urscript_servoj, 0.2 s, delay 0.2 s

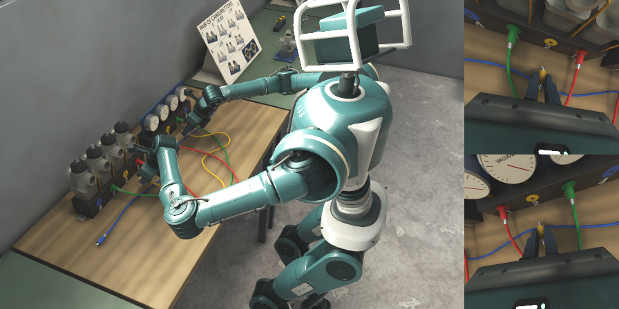R joints 57 32 -66 91 -141 73 -122, 592 -145 49, 53 5 -85, -4 -100 -9, 12. L joints 64 33 -75 90 -134 70 -119, 592 141 49, 50 -6 -87, 4 -100 8, 12. Torso joints 394. Base. Camera -90 992 1023, 31 -71 -64, -91 -40 1
servoj([1.0011, 0.5663, -1.1547, 1.5889, -2.4524, 1.2697, -2.1344]) # right
rq_move(226) # right
servoj([1.1251, 0.5802, -1.3155, 1.5625, -2.3405, 1.2214, -2.0746]) # left
rq_move(226) # left
set_torso([0.394])
set_base([0.000, 0.000, 0.0000])

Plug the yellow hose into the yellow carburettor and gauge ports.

servoj([1.0052, 0.5536, -1.1575, 1.5449, -2.4302, 1.2343, -2.1819]) # right
rq_move(254) # right
servoj([1.1293, 0.5657, -1.3184, 1.5199, -2.3226, 1.1911, -2.1255]) # left
rq_move(254) # left
